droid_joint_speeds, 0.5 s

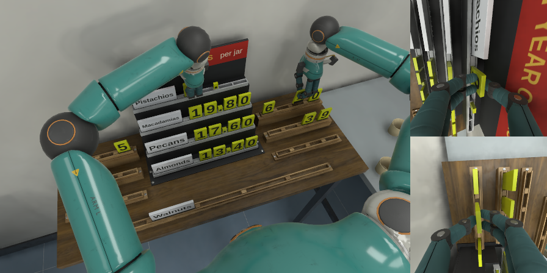R joints 107 80 -73 85 -81 93 30, 561 -358 125, -1 0 -100, -100 1 1, 3, tips 0 -10 145, 12 9 147, -12 10 147. L joints 134 45 -81 85 -91 85 69, 604 15 241, 42 -1 -91, 91 -1 42, 7, tips 0 14 146, 12 -10 145, -12 -10 145. Torso joints 387. Base. Camera 56 124 803, 54 -14 -83, -31 -95 -4

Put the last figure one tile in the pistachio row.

[0.27, -0.04, 0.01, 0.34, 0.06, 0.07, 0.44, 1.00, 0.000, 0.000, 0.000, 0.000, 0.000, 0.000, 0.000, 0.000, 0.000, 0.06, 0.00, 0.03, -0.06, 0.04, 0.06, -0.05, 0.83, 0.000, 0.014, 0.000, 0.000, -0.015, 0.002, 0.000, -0.016, 0.002, -0.001, 0.000, 0.000, 0.000]
